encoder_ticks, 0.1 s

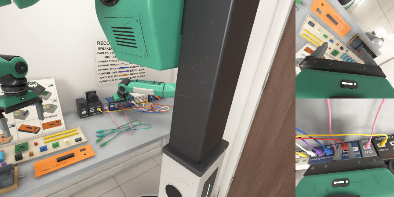R joints 5 12 -24 87 -5 -62 36, 570 -201 49, 49 -8 -87, 16 99 0, 19. L joints 18 68 -52 125 53 -78 77, 368 342 212, 0 0 -100, -41 91 0, 110. Torso joints 841. Base. Camera -291 397 548, 64 -66 -39, -70 -71 5
2108,2180,1776,3032,1997,1344,2462,19,2258,2825,1451,3472,2656,1162,2919,110,841,0,0,2048

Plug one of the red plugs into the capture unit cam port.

2116,2179,1778,3023,2000,1346,2459,0,2258,2825,1451,3472,2656,1162,2919,110,841,0,0,2048
